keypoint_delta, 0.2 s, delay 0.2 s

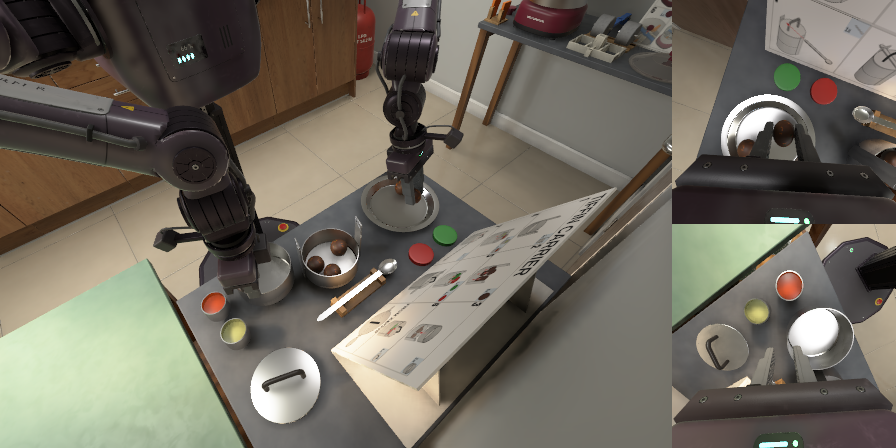R -157 501 269, 0 100 0, -20 0 98, 26. L 158 523 494, 22 96 -16, -58 0 -81, 30. Camera 612, -2 78 62, 100 3 0

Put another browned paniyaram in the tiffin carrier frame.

R499500500501500500501500500 L448438452513501511495500511
